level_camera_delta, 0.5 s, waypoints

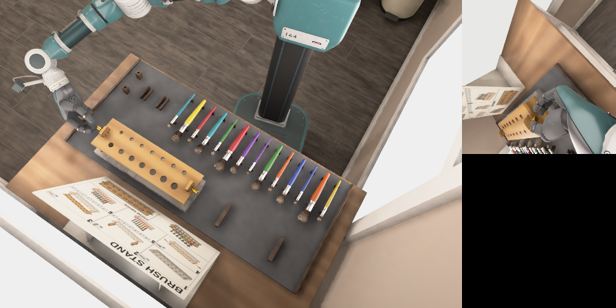R -363 984 488, 83 -1 -56, -20 93 -31, 19, tips 15 30 125, 24 65 126, 6 63 126, -10 40 66, -21 39 59. Base. Camera 1083, 5 92 38, 100 -6 0

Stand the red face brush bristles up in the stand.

R491499505500500500499t500499500i500500500m500500500r500500500l500501499 B500500500
